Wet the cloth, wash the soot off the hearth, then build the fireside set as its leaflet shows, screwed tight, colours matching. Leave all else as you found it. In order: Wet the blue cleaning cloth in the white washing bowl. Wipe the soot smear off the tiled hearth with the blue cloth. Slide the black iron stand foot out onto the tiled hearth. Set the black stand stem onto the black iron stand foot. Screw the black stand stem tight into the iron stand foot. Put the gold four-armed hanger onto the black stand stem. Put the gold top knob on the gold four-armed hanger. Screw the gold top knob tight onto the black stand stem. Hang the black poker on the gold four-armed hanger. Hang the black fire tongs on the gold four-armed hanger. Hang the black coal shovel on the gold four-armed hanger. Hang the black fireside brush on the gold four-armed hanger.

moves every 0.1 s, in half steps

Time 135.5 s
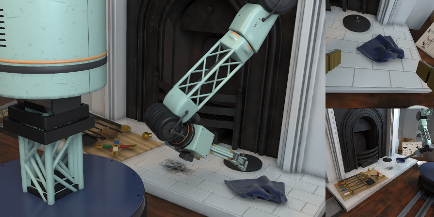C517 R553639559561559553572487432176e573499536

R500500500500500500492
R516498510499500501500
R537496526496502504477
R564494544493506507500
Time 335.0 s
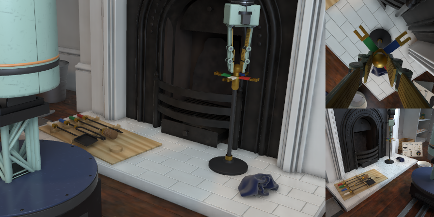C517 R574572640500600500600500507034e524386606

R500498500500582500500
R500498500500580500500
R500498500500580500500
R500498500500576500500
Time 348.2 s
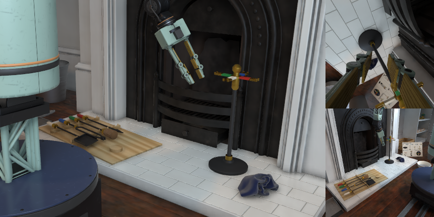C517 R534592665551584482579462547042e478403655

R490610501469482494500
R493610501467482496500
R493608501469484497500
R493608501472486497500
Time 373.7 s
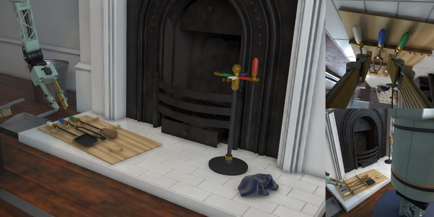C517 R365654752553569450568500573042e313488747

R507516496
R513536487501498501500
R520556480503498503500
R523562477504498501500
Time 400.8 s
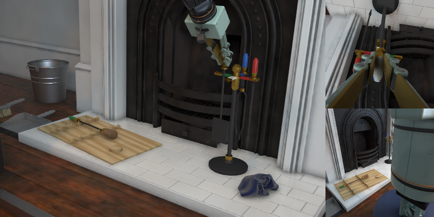C517 R556561615541571557419500558020e449408576

R500500500
R501506504
R506514509
R511522514
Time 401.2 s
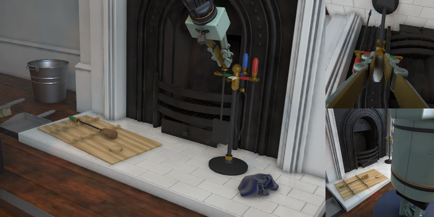C517 R557563616541571557418500558020e449410576

R514522517
R517520520
R516518518
R511520517
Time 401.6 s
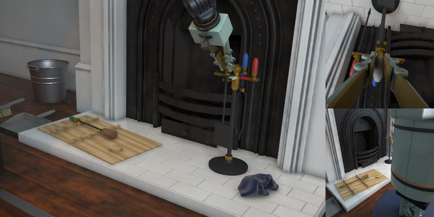C517 R560568620540572557418500558020e451417579

R511518514
R506516509
R500512503
R501504499
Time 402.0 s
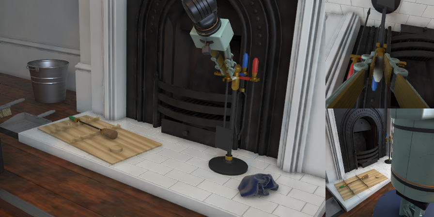C517 R562572622541571557419501558020e451422581

hold
hold
R500498500
R500500500500500500516
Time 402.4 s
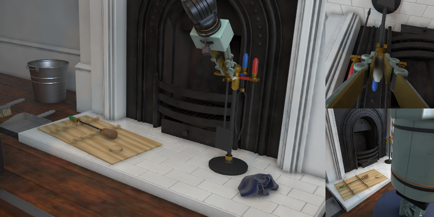C517 R562572622541571557419501558020e451422581

hold
R500500500500500500500
hold
hold
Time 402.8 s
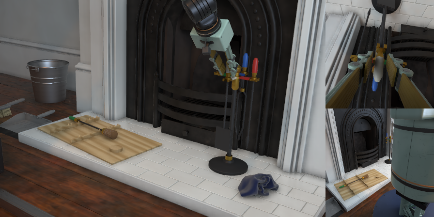C517 R562572622541571557419501558036e451422581

hold
hold
hold
hold
R494480494
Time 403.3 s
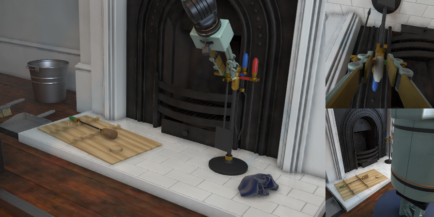C517 R562572622541571557419501558036e451422581

R489458486
R483436477
R475432477501502501500
R455446497510508507500
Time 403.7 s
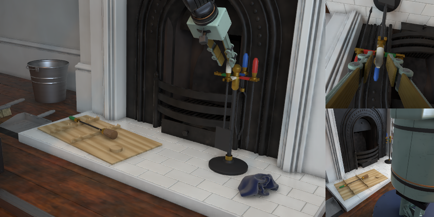C517 R558560618543571556420501559036e449408578

R433476524518514513500
R421516551523522517500
R415538568524526518500
R414550575523526517500
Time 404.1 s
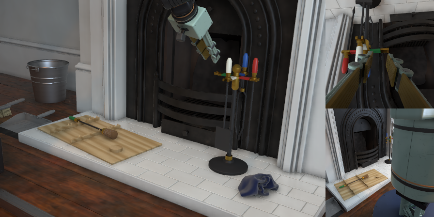C517 R542561627546566559431484571036e448401582

R412550573520526517500
R414548572514528517500
R414550572510526516500
R414550572506524514500
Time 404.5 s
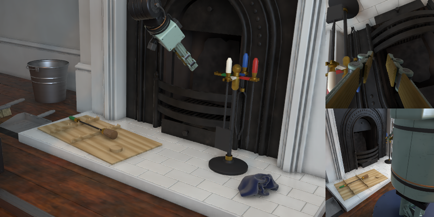C517 R523571643551565556451469581036e449402596

R415550570501524513500
R415548573497522511500
R412550573494522511503
R414550572490520510500
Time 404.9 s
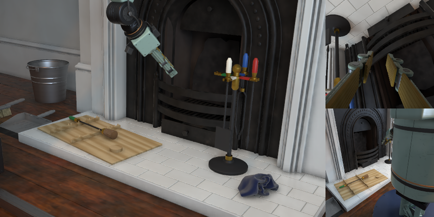C517 R505582658555569546469466589036e448405618

R415550573486518506500
R415550573483516503500
R414548572480514503500
R418546570479514499500
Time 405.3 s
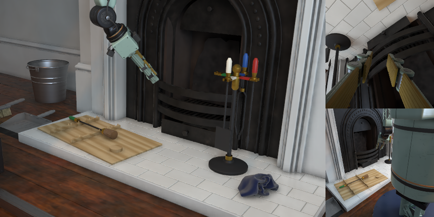C517 R486592674558575532480474595039e441411648

R421546568477512497500
R423544565477510494500
R423542565477510494500
R425542566479510493500
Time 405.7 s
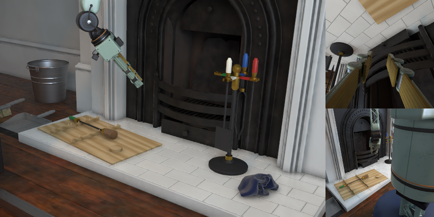C517 R469602687562577517487489598039e428419679

R425542566479508490500
R426542565479508487500
R426542565480508486500
R425542566480508486500
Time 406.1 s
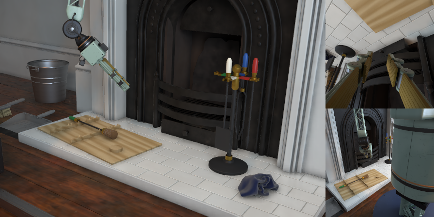C517 R453611701568573503491503600039e406432708

R425542566482510484500
R426542568486510483500
R425542569489512483500
R421544570490514482500
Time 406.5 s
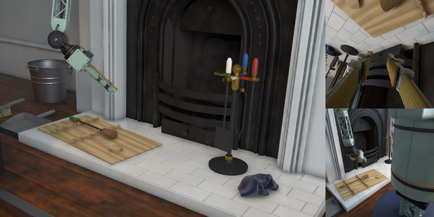C517 R437620714576565491500514599039e379448730

R415546573492516483500
R414548575496518484500
R415548576501520484500
R415548573504522487500
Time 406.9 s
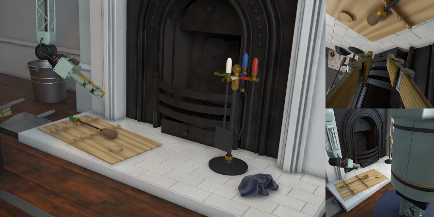C517 R419630730581555477516517597039e348466744

R414548572509526492500
R414548572513528496500
R415548570517530500500
R418548570518532504500
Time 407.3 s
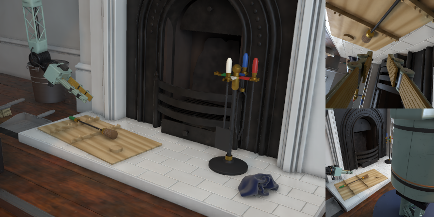C517 R399641745577552463538509592039e327482746

R416548572521536510503
R416550572521536516500
R426544565521532518500
R443536551520526517500
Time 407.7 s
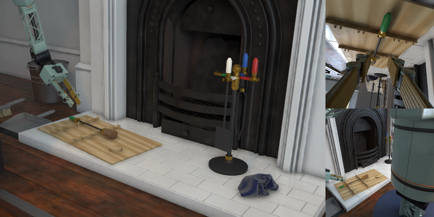C517 R381651760561563452562501579042e318495744

R466522534516518513500
R489512514
hold
R506498500
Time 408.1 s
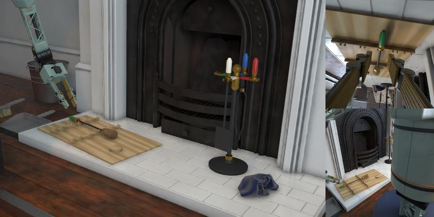C517 R376654765553569451568500574042e318497743

hold
hold
hold
R504500499
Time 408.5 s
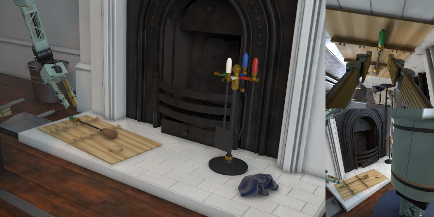C517 R376654765553569452567500574042e319495744

hold
hold
hold
R506518494
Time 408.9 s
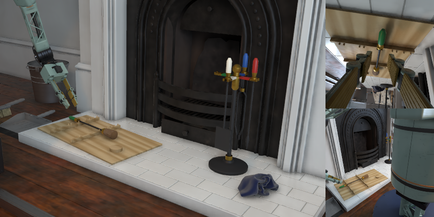C517 R377654764553570452567500574042e319495744

R513536487500500500497
R520556480
R523562480
R518562482
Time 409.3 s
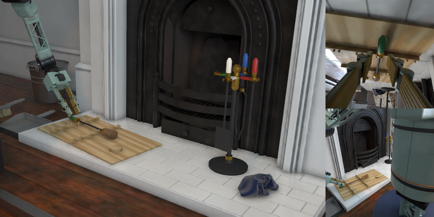C517 R381666760552569450568501573039e322508737

R511548489
R507536493
R507524496
R504514499
